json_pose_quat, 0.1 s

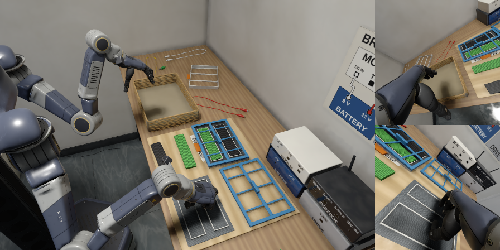R 455 -455 38, 0 0 -100, 97 -25 0, 25, tips 16 19 107, 16 74 108, 6 44 74, -10 40 66, -21 39 59. L 487 23 246, 0 0 -100, -100 0 0, 96, tips 15 12 123, 21 -106 124, 4 -106 125, -13 -107 122, -28 -104 102. Base. Camera 175 -790 804, 41 61 -68, 83 -56 0
{"right": {"position": [0.455, -0.455, 0.038], "rotation": [0.001, 0.790, 0.613, -0.002], "gripper": 0.025, "thumb": [0.016, 0.019, 0.107], "index": [0.016, 0.074, 0.108], "middle": [0.006, 0.044, 0.074], "ring": [-0.010, 0.040, 0.066], "little": [-0.021, 0.039, 0.059]}, "left": {"position": [0.487, 0.023, 0.246], "rotation": [0.000, -0.707, 0.707, 0.001], "gripper": 0.096, "thumb": [0.015, 0.012, 0.123], "index": [0.021, -0.106, 0.124], "middle": [0.004, -0.106, 0.125], "ring": [-0.013, -0.107, 0.122], "little": [-0.028, -0.104, 0.102]}, "base": [0.000, 0.000, 0.000]}

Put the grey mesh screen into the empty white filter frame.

{"right": {"position": [0.454, -0.454, 0.032], "rotation": [0.000, 0.791, 0.611, 0.000], "thumb": [0.016, 0.018, 0.106], "index": [0.016, 0.075, 0.107]}}
